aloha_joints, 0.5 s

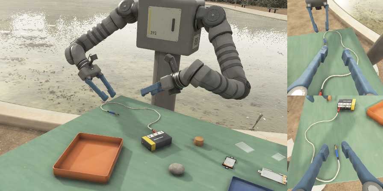R joints 31 45 -41 110 -109 72 -68, 472 -80 86, 7 80 -60, 100 -9 -1, 36. L joints 29 33 -21 101 -119 116 -112, 453 109 143, -22 -82 -53, -92 35 -16, 40. Camera 1339 522 533, -83 -41 -39, -46 88 6
[0.510, 0.574, -0.366, 1.767, -2.084, 2.020, -1.960, 0.33, 0.533, 0.792, -0.721, 1.915, -1.901, 1.265, -1.183, 0.29]

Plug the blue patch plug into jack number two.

[0.783, 0.354, -0.720, 1.405, -2.221, 2.079, -2.057, 0.33, 0.559, 0.779, -0.748, 1.902, -1.916, 1.287, -1.203, 0.27]
